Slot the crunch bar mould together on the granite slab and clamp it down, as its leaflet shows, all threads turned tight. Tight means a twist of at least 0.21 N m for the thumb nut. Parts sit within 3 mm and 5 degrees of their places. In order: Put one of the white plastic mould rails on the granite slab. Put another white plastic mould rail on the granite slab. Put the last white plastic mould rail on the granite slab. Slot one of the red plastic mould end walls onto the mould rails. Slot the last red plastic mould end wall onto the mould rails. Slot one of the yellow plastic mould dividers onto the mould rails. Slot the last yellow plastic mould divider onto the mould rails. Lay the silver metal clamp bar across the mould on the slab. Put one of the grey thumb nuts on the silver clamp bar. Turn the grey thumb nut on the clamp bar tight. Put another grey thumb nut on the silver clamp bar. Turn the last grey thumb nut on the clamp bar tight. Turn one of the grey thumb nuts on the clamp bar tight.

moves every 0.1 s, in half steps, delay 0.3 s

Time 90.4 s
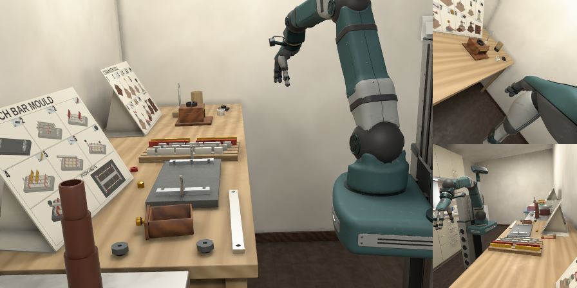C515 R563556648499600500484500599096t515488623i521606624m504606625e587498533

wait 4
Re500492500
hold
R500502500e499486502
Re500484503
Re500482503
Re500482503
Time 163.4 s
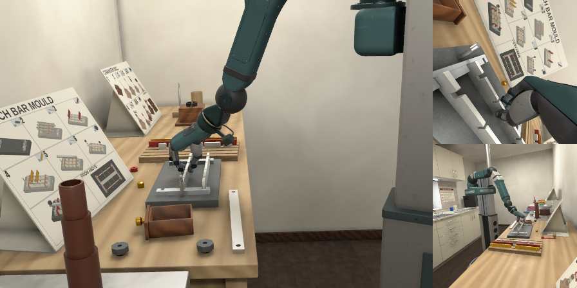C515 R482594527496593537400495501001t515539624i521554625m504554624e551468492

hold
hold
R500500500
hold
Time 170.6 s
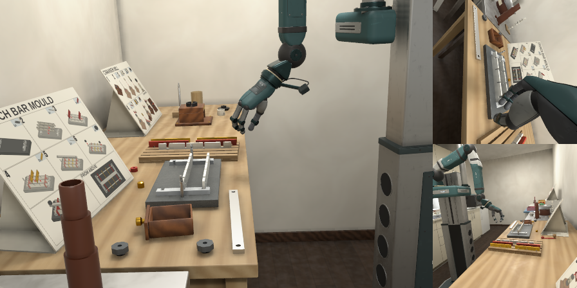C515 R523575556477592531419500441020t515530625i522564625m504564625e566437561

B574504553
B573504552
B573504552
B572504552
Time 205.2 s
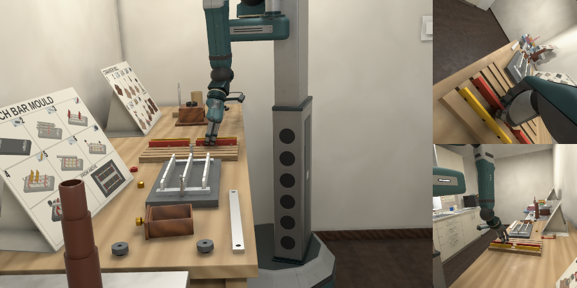C515 R497597607474597502491500400003t515538624i522555625m504556625e509457635

R498416496
R493422478t502514495
R486438456499498502500t502517493i499488495m500495497
R477462426499496502500t502514495i499490496m500495498
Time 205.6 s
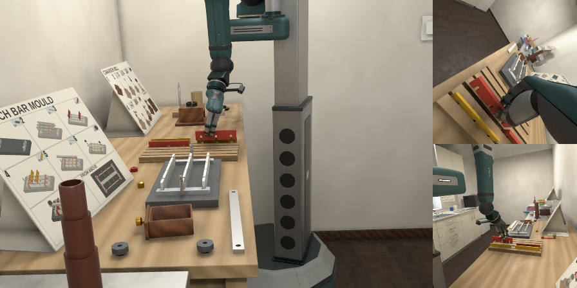C515 R497587607474596502491500400003t515537624i521555625m504555625e511447638

R471482406500494503500t501513495
R466490396499494504500t501514495
R466490393496496505500t502516494i500488495
R469492393497496503500t502518493i500487495m501494497
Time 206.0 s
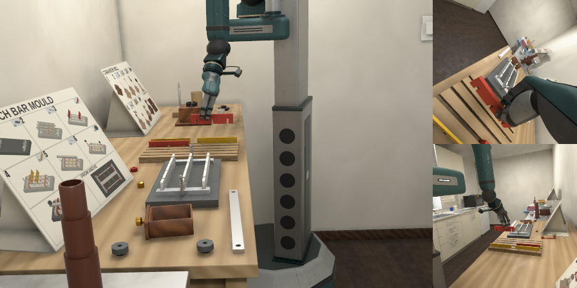C515 R494574598473596501492499400003t515537624i520555625m504555625e513436642

R469492393497496503500t502519493
R469492396496496505500
R472492404496496505500
R480494426497496503500
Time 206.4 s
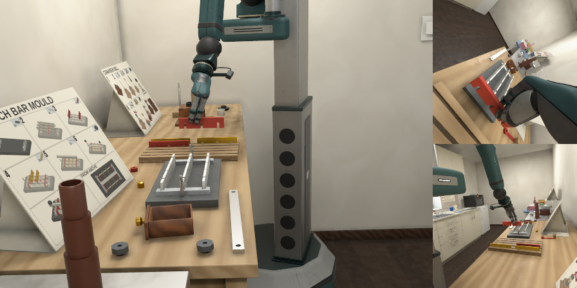C515 R486572574471596500497498400003t515537624i521555625m504555625e513441639

R488496453
R496498478
Rt502516494i499488495
Rt501512496i499490496m500495498
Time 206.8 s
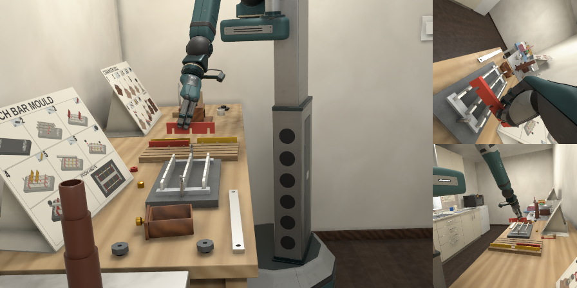C515 R479570554469595497500497400003t515538624i522555626m505555625e513451635

hold
R500500500499500502500
Rt501513495i498491496m500495497
hold
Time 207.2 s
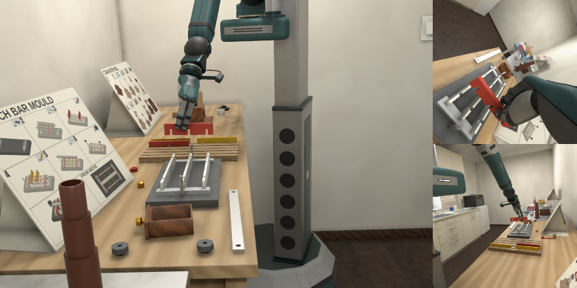C515 R479570551468595497500497400003t516537624i522555626m505555625e513453635

hold
R500514500498502499500
R500528500500504497500
R499542502498504496500
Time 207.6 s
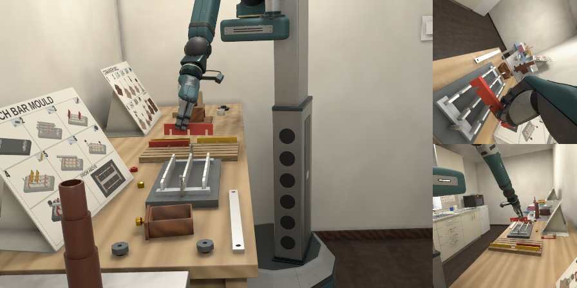C515 R479570551468595496500496400003t515537624i521555625m505555625e513453635

R499548502497504497500
R500544500
R500532500
R502522501
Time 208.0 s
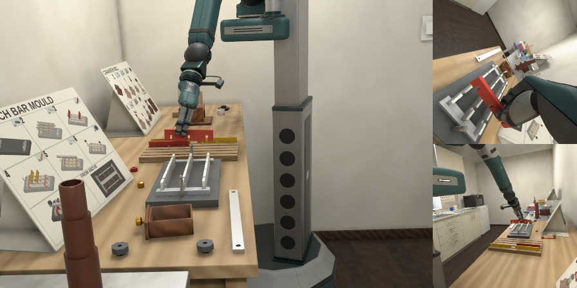C515 R478576551470595496498495400003t515537624i520555625m505555624e512458634

R502514501
R500506500
hold
hold
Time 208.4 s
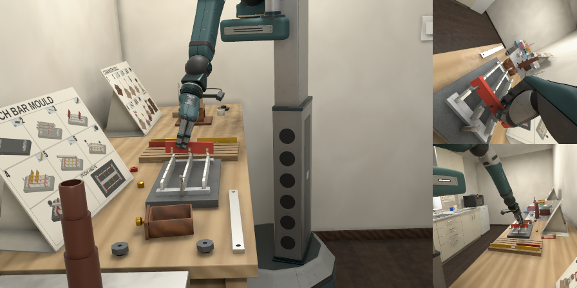C515 R478584551470595496497495400003t515537624i520555625m505555624e512465633

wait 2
R503500500503498500500
R503500500507496501500
R503502500506496502500
R502504501
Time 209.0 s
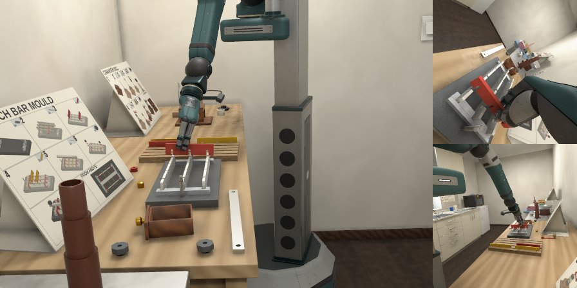C515 R478585551470595496497495400003t515537624i520555625m505555624e512466633

R499504502
R497502500500500500500
R498502499
R501502498
